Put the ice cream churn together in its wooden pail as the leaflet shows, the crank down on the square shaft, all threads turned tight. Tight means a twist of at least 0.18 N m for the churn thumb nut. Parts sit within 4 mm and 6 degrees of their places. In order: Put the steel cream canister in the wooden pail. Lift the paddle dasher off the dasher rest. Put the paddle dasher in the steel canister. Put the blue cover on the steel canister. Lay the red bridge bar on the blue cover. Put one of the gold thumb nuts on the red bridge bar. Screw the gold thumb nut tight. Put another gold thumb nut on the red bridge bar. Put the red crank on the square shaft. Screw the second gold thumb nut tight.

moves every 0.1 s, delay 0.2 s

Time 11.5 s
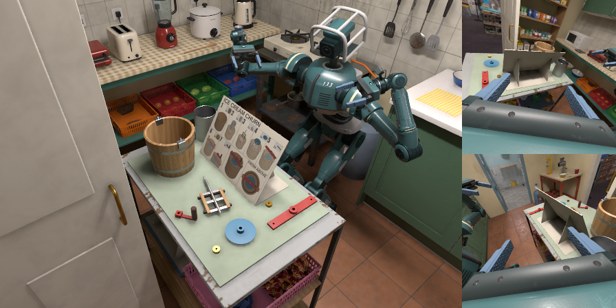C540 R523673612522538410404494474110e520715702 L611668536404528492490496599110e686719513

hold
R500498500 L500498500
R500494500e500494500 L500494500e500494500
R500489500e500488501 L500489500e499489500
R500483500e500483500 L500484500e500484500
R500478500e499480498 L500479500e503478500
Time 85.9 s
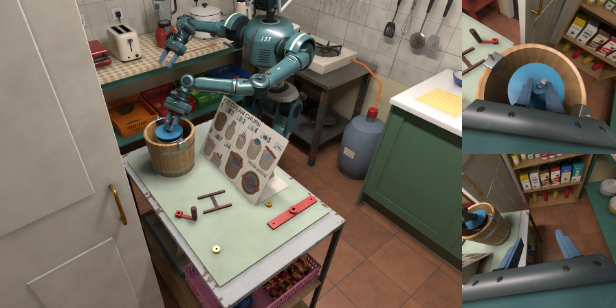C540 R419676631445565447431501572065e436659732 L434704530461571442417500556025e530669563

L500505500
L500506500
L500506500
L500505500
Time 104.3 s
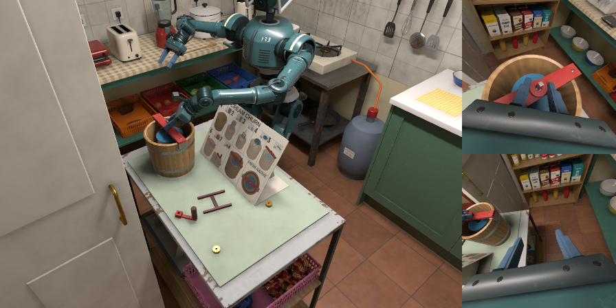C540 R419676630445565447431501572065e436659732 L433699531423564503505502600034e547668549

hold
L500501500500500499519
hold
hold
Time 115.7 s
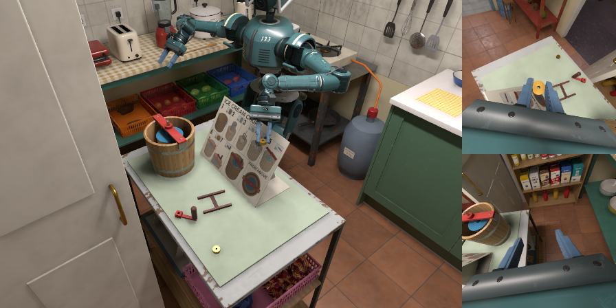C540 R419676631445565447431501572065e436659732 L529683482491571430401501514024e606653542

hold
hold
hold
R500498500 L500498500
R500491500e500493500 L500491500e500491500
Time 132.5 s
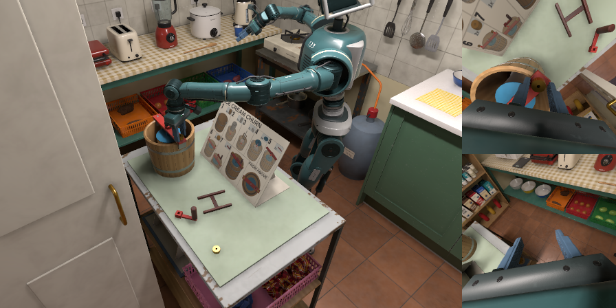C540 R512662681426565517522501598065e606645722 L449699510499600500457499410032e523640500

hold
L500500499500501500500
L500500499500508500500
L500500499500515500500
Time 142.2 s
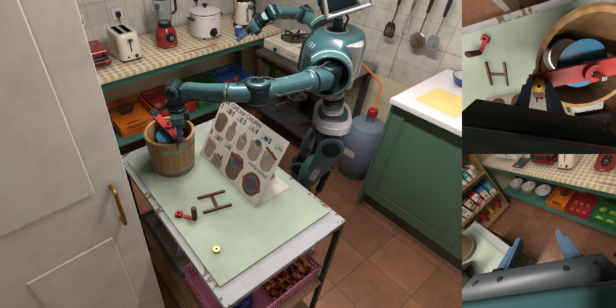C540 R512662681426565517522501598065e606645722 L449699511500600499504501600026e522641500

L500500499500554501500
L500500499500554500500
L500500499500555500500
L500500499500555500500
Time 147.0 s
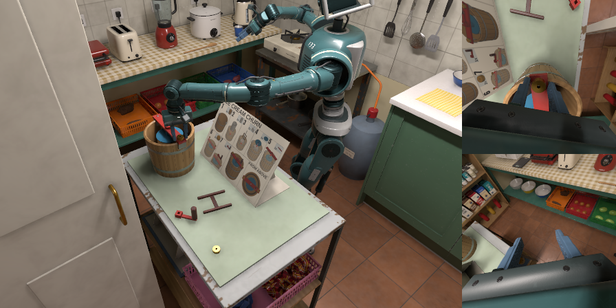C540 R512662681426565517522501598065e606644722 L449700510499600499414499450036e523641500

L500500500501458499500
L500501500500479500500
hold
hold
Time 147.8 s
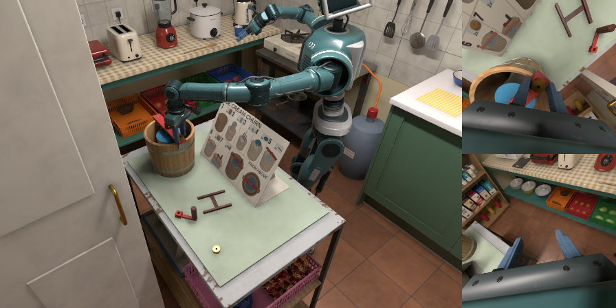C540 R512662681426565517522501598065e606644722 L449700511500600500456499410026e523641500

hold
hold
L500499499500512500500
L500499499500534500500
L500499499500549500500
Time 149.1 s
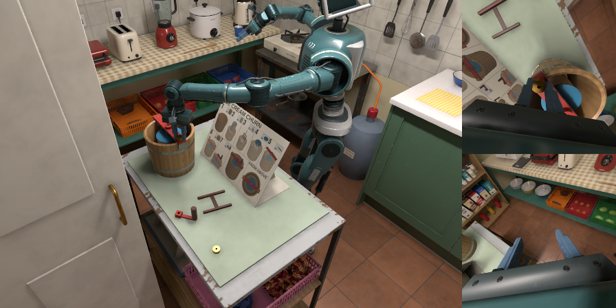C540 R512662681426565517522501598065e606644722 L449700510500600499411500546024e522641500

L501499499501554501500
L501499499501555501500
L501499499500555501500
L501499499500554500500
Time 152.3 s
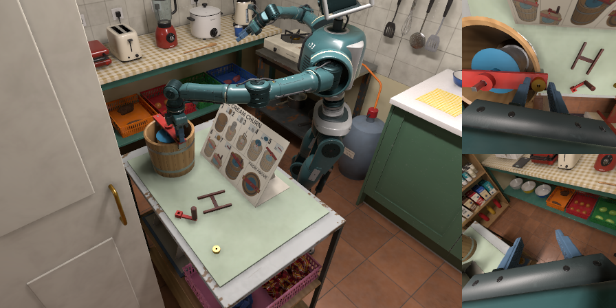C540 R512662681426565517522501598065e606645722 L449700510500600499561500421035e523643500

L500500500500445500500
L500500500500445500500
L500500500500446499500
Re500500501 L500500500500446499500e500496501
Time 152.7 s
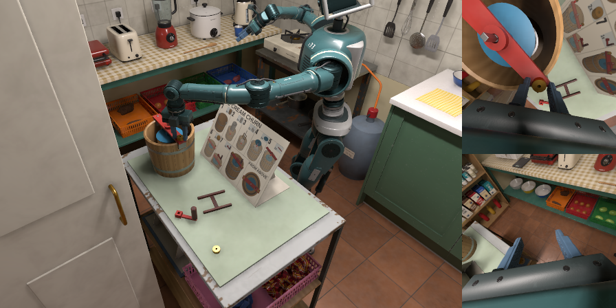C540 R512662681426565517522501598065e606645722 L449700510499600499600500493035e523643500

L500500500500445500500
L500499500500445500500
L501500500500445499500
L500500500500445499500
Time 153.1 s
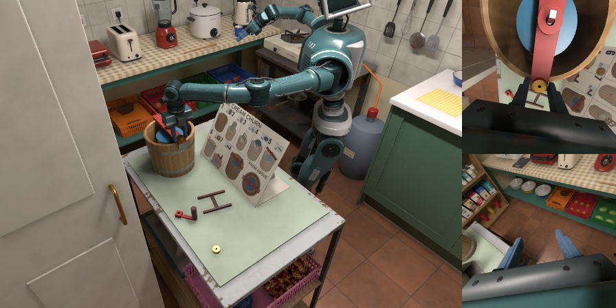C540 R512662681425565517522501598065e606645722 L448700510500600500580501561035e523642500

L500500500499445500500
L500500500499446500500
L500500500500446500500
L500500500500445500500
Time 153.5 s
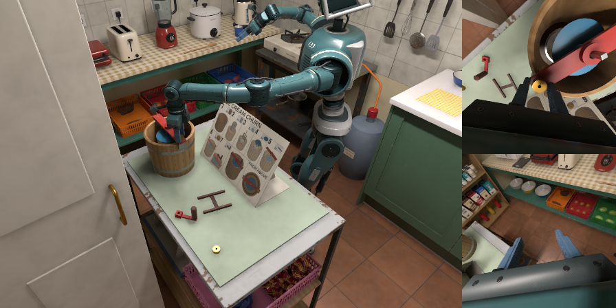C540 R512662681426565517522501598065e606645722 L449700510500600499498501600035e523642500

L500500500500445499500
L500500500500446499500
L500500500500446499500
L500500500500445500500
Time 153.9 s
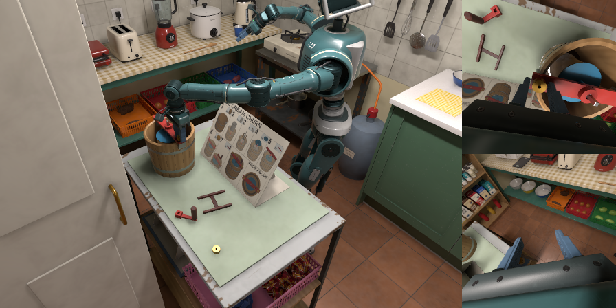C540 R512662681426565517522501598065e606645722 L449700510500600500425500566035e523642500

L500500500499445500500
L500500500499445499500e501496502
L500500500500445499500
L500499500500445500500
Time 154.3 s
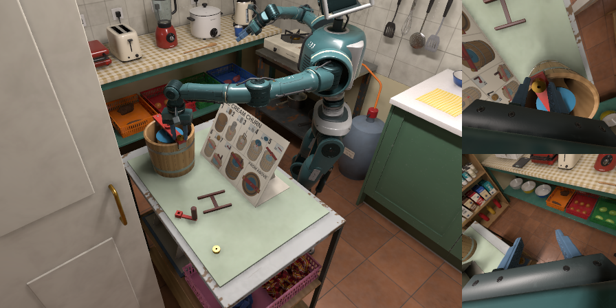C540 R512662681425565517522501598065e606645722 L449700510499600499400499499035e523642500

L500499500500446500500
L500500500500450500500
L500500500500468500500
hold
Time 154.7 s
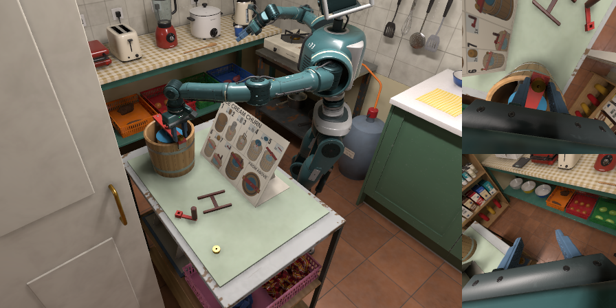C540 R512662681426565517522501598065e606645722 L449700510499600499433499426035e523640500

hold
L500500500500500500465
hold
hold
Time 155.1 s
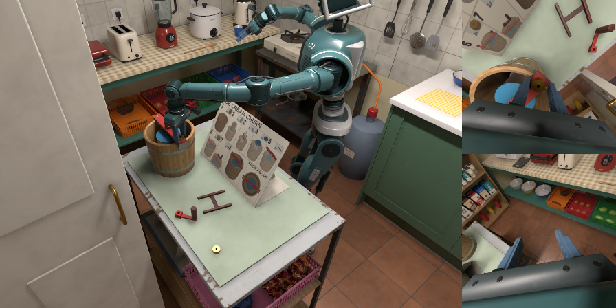C540 R512662681425565517522501598065e606645722 L449700510499600499457499410035e523640500

hold
L500500499500504500500
L500500499500523500500
L500500499500544500500
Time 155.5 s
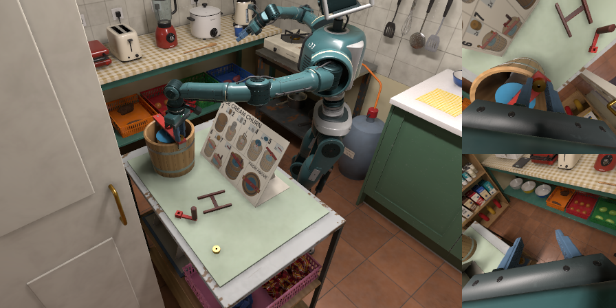C540 R512662681425565517522501598065e606645722 L449700511499600499457499410026e523640500

L500500499500553500500
L500500499500554500500
L500500499500555500500
L500500499501555500500
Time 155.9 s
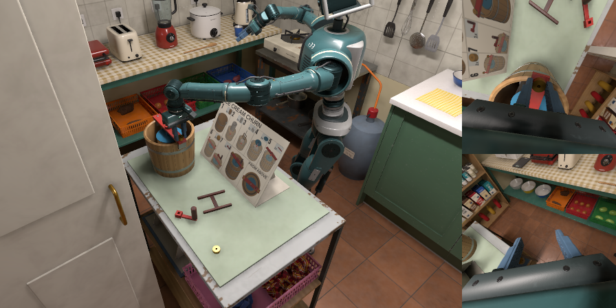C540 R512662681426565517522501598065e606645722 L449700510500600499416499446026e523641500

L500500499501555500500
L500500499500554501500
L500500499500554501500
L500500499500555501500
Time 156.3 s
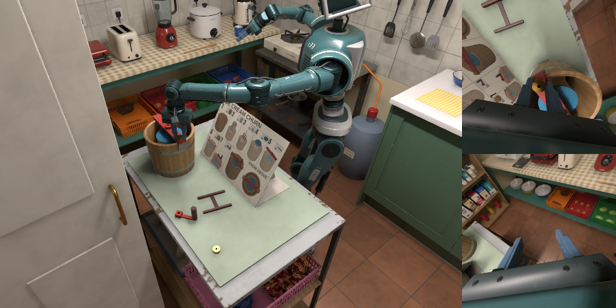C540 R512662681426565517522501598065e606645722 L449700510500600500407500536026e523642500

L500500499500555501500e501496499
L500500499500555501500
L500500499501554501500
L500500499501552500500
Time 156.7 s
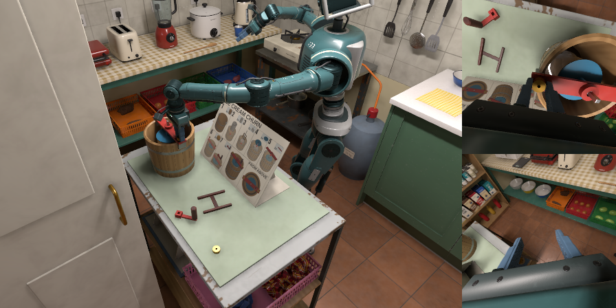C540 R512662681426565517522501598065e606645722 L449700511500600499454501589026e523641500

L500500499500540500500
L500500499500526500500
L500500499500519500500
L500500499500518500500
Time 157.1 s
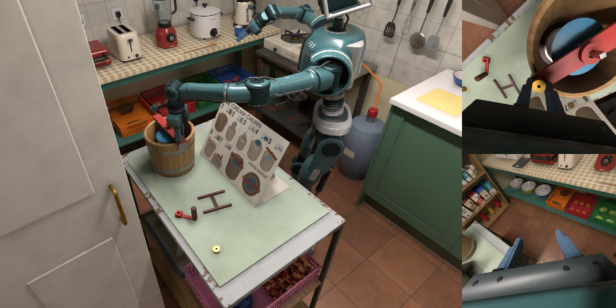C540 R512662681426565517522501598065e606644722 L448700511500600499530501596026e522641500

L500500499500518500500
L500500499500520500500
L500500499501533501500
L500500499501547501500
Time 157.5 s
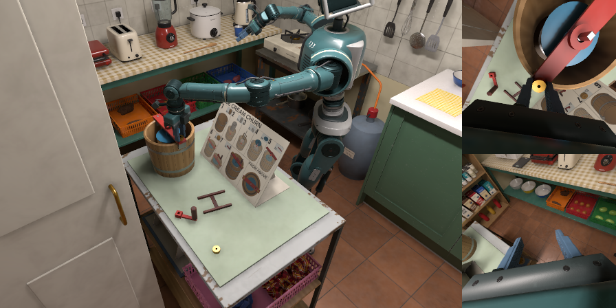C540 R512662681426565517522501598065e606644722 L449700511500600499552501585026e522642500

L500500499500553500500
L500500499500555500500
L500500499500555500500
L500500499500554501500
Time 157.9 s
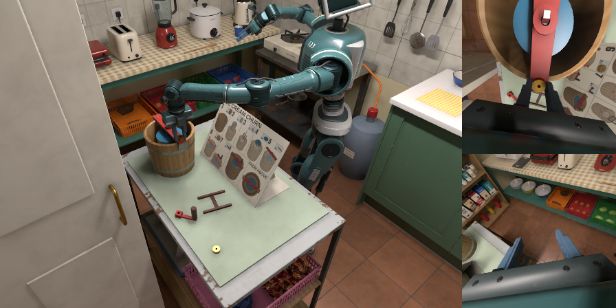C540 R512662681425565517522501598065e606644722 L449700511500600500593500538026e523642500

L500500499500555501500
L500500499500555501500
L500500499500555501500
L500500499500555501500
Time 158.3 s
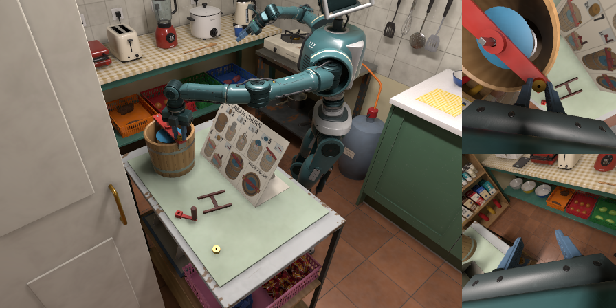C540 R512662681426565517522501598065e606644722 L449700511500600499585500448026e523643500

L500500499500555500500
L500500499500551500500
L500500499500532500500
hold
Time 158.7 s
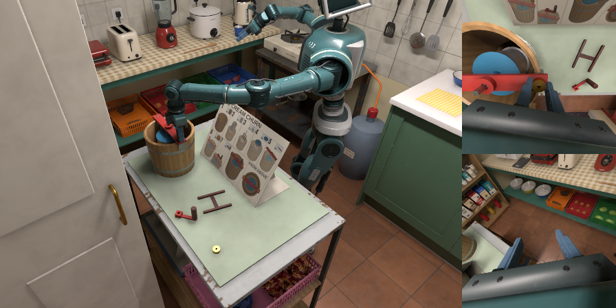C540 R512662681426565517522501598065e606644722 L449700511500600499529499404026e523643500

hold
hold
L500500499500500500510
hold
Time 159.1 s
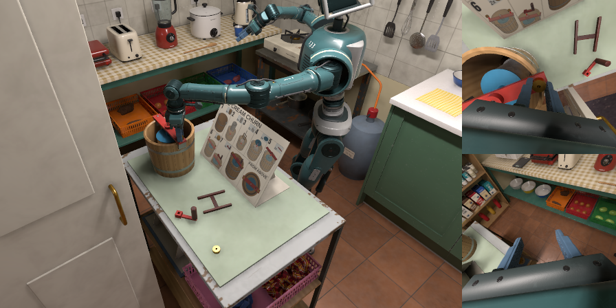C540 R512662681426565517522501598065e606644722 L449700511500600499501499400026e523643500

hold
hold
L500500501500488500500
L500500501500468500500
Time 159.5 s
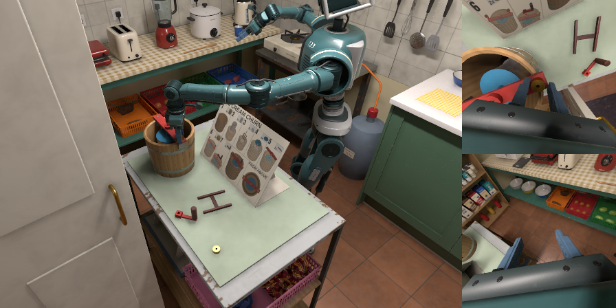C540 R512662680425565517522500598065e606644722 L449700510500600499501499400036e523643500

L500500500500455500500
Re500500501 L500501500500451500500e500496499
L500501500500451500500
L500499500500450500500
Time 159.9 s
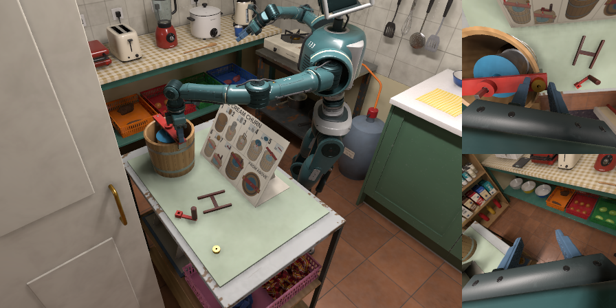C540 R512662681426565517522501598065e606644722 L449700510500600499540499409036e523643500

L500499500500450500500
L500500500500451500500
L500500500500451500500
L500500500500450500500
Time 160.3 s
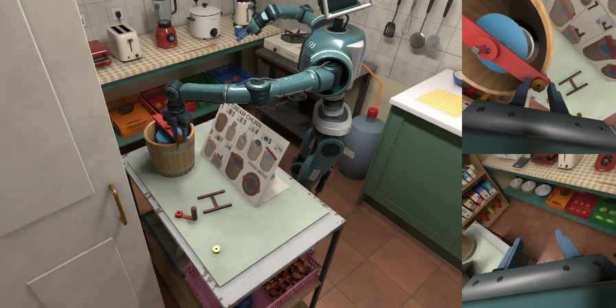C540 R512662681426565517522501598065e606644722 L449700510500600499592500461036e523642500

L500500500500450500500
L499500500500450499500
L500500500500450499500
L500500501500451500500
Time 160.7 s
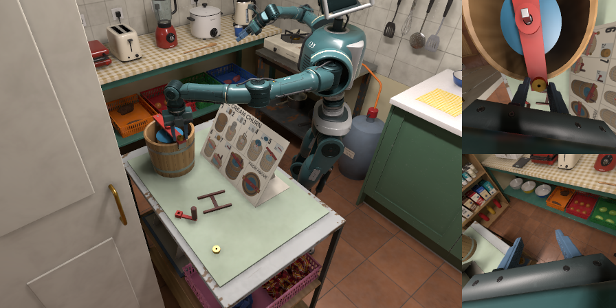C540 R512662681426565517522501598065e606644722 L449700510499600499594501535036e523642499

L500500500500451500500
L500500500500451500500
L500501500500450500500
L500500500500450499500
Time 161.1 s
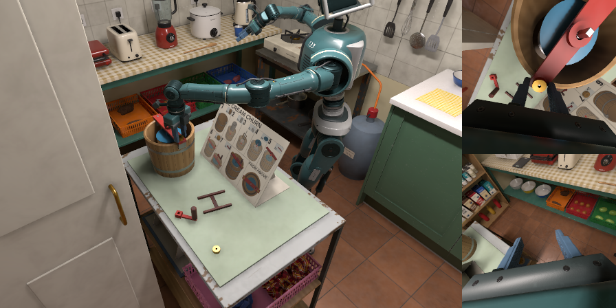C540 R512662681425565517522501598065e606644722 L449700510500600500536500593036e523642500

L500500500500450499500
L500500501499451500500
L500500500499462500500
L500500499500482500500
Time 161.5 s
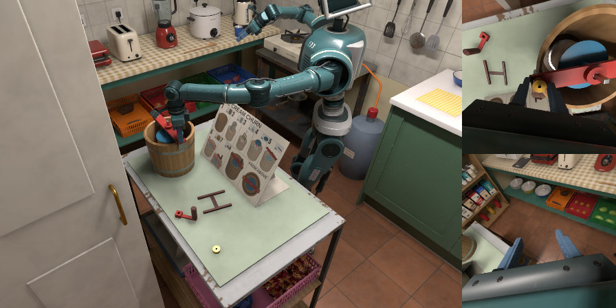C540 R512662681426565517522501598065e606644722 L449700510500600500471500596036e523642500

L500500500500495500500
hold
L500500500500500500464
hold
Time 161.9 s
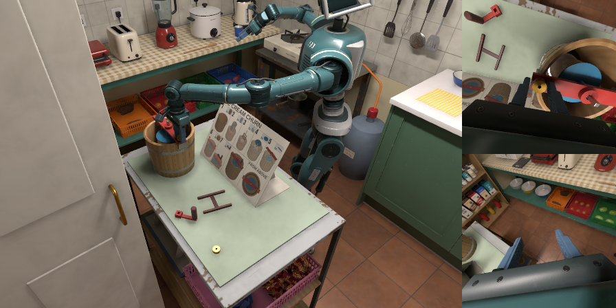C540 R512662681426565517522501598065e606644722 L449700510499600499439500580036e523642500

hold
hold
hold
hold
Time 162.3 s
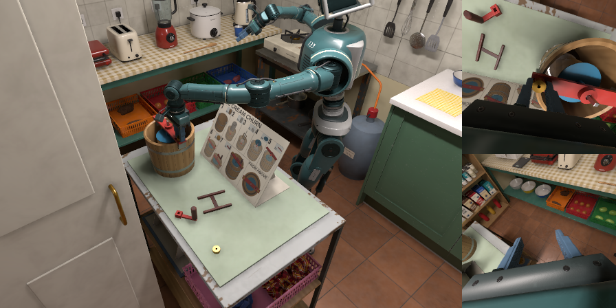C540 R512662681426565517522501598065e606644722 L449700511499600499439500580025e523642500

L500500499500510500500e500497501
L500500499500526500500
L501500500500537500500
L501500499500540500500
L501500499500541500500
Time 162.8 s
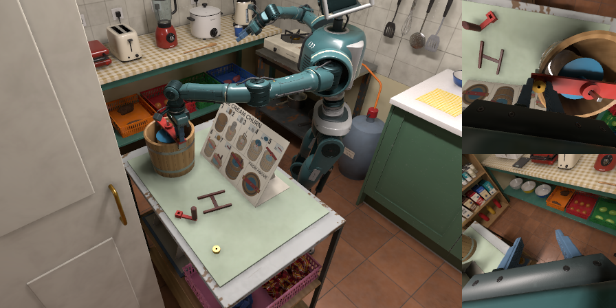C540 R512662681426565517522501598065e606645722 L448700510499600499462500592024e523642500

L501500499500541500500
L501500499500533500500
L501500499500520500500
L501500499500511500500
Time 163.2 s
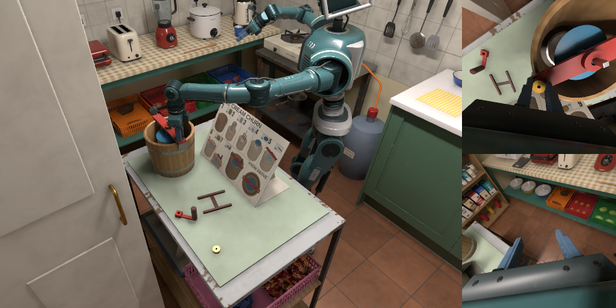C540 R512662681426565517522501598065e606645722 L448700511500600499515501599024e522642500

L501500499500508500500
L501500499500508500500
L501500499500508500500
L501500499500512500500
